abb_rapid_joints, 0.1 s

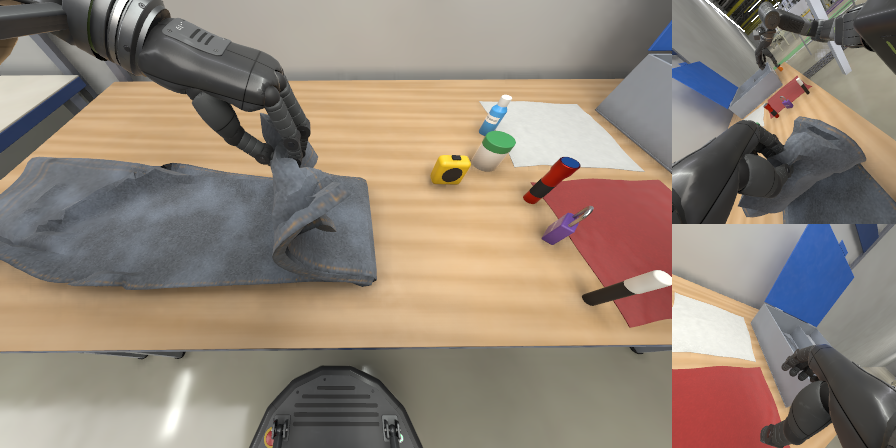R joints 136 97 -70 123 63 -103 49, 399 -527 202, 24 -20 -95, 73 -61 31, 78, tips 15 0 124, 21 93 126, 4 93 125, -13 93 122, -27 92 108. L joints 117 48 -68 109 127 -68 -23, 437 66 170, 0 -23 -97, 0 97 -23, 0, tips 18 -49 120, 21 -63 127, 3 -57 126, -12 -52 121, -27 -53 109. Torso joints 100. Base. Head 0 38. Camera 230 -1 348, 56 0 -83, 0 -100 0
T_ROB_R: MoveAbsJ [135.6,97.0,-69.9,122.9,63.2,-102.8,48.9], vmax, fine, tool0;
T_ROB_R: g_MoveTo 78.3;
T_ROB_R: Set_thumb [14.6,-0.2,124.5];
T_ROB_R: Set_index [21.2,93.3,125.5];
T_ROB_R: Set_middle [4.0,92.9,125.4];
T_ROB_R: Set_ring [-12.7,93.3,122.0];
T_ROB_R: Set_little [-26.9,92.2,108.0];
T_ROB_L: MoveAbsJ [117.5,48.2,-67.7,109.4,126.6,-68.2,-23.2], vmax, fine, tool0;
T_ROB_L: g_MoveTo 0.0;
T_ROB_L: Set_thumb [18.2,-48.5,120.5];
T_ROB_L: Set_index [20.5,-63.5,126.8];
T_ROB_L: Set_middle [3.2,-57.4,125.7];
T_ROB_L: Set_ring [-12.5,-51.7,121.4];
T_ROB_L: Set_little [-27.2,-53.4,109.1];
Set_torso [100.4];
Set_base [0.0,0.0,0.0];
Set_head [0.1,38.1];

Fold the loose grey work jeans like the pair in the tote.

T_ROB_R: Set_thumb [14.6,-0.1,124.5];
T_ROB_R: Set_index [21.2,93.5,125.5];
T_ROB_R: Set_middle [4.1,93.1,125.4];
T_ROB_R: Set_ring [-12.7,93.5,122.0];
T_ROB_R: Set_little [-27.5,95.0,106.8];
T_ROB_L: MoveAbsJ [114.4,52.3,-66.4,110.8,127.8,-68.5,-26.6], vmax, fine, tool0;
T_ROB_L: Set_thumb [22.5,-82.9,96.1];
T_ROB_L: Set_index [19.6,-30.4,111.5];
T_ROB_L: Set_middle [5.1,-43.6,118.1];
T_ROB_L: Set_ring [-12.4,-51.3,121.2];
T_ROB_L: Set_little [-27.2,-54.1,109.1];
Set_head [0.2,38.0];
